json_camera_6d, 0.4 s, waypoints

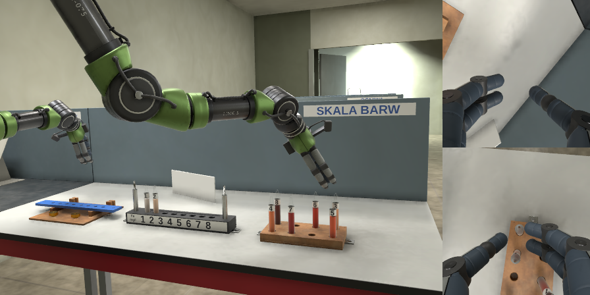R 266 79 997, 54 84 1, -17 12 -98, 21, tips 0 -19 146, 12 18 146, -12 19 147. L -494 32 1466, 18 79 58, -19 -55 81, 30, tips 0 24 145, 12 -23 147, -12 -23 147. Base. Camera 363, -4 -99 -12
{"right": {"position": [0.266, 0.079, 0.997], "rotation": [0.822, -0.528, -0.214, -0.174, 0.125, -0.977], "gripper": 0.021, "thumb": [0.000, -0.019, 0.146], "index": [0.012, 0.018, 0.146], "middle": [-0.012, 0.019, 0.147]}, "left": {"position": [-0.494, 0.032, 1.466], "rotation": [-0.965, 0.257, -0.047, -0.186, -0.552, 0.813], "gripper": 0.030, "thumb": [0.000, 0.024, 0.145], "index": [0.012, -0.023, 0.147], "middle": [-0.012, -0.023, 0.147]}, "base": [0.000, 0.000, 0.000]}

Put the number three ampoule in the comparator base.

{"right": {"position": [0.286, 0.141, 0.998], "rotation": [0.819, -0.532, -0.214, -0.174, 0.126, -0.977], "gripper": 0.021, "thumb": [0.000, -0.019, 0.145], "index": [0.012, 0.018, 0.146], "middle": [-0.012, 0.018, 0.147]}, "left": {"position": [-0.495, 0.032, 1.466], "rotation": [-0.965, 0.256, -0.047, -0.186, -0.552, 0.813], "gripper": 0.031, "thumb": [0.000, 0.024, 0.146], "index": [0.012, -0.023, 0.147], "middle": [-0.012, -0.023, 0.147]}, "base": [0.000, 0.000, 0.000]}
